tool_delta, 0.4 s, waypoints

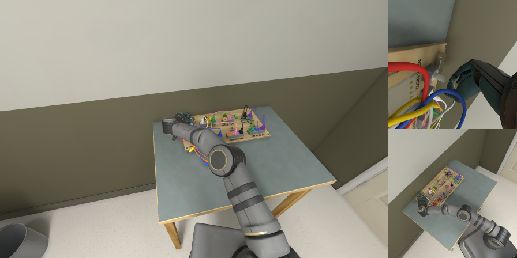R -10 581 650, 77 51 39, -44 -1 90, 0, tips 15 32 91, 16 44 92, 5 36 62. Base. Camera 653, 0 71 70, 100 0 0

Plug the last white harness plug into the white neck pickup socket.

R506499505500500500501t500504499i500498498m500500500 B500500500
